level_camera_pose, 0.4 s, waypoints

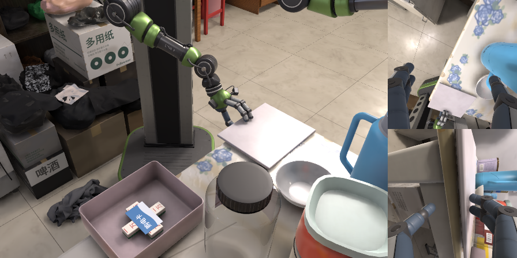R 164 778 939, 64 35 -68, 24 -94 -26, 59, tips 0 -39 145, 12 37 146, -12 37 146. L 529 521 747, 0 100 0, -43 0 -90, 126, tips 0 75 145, 12 -74 147, -12 -74 147. Camera 769, 0 65 76, 100 1 0
R541695485564535432524406474059t500500500i500500500m500500500 L632630437500600500457500410126t500500500i500500500m500500500

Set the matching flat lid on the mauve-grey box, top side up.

R541691485569500427500400500058i500500501m500500501
